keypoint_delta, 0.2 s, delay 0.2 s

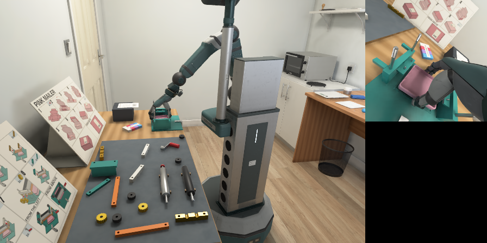R -111 500 1202, 7 99 -10, -99 6 -13, 75, tips 15 3 124, 24 93 126, 6 93 125. Base. Camera 527, 0 39 92, 100 -1 0

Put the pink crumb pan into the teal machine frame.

R498504499482501498511497502t501512501i500496500m499496501 B500500500
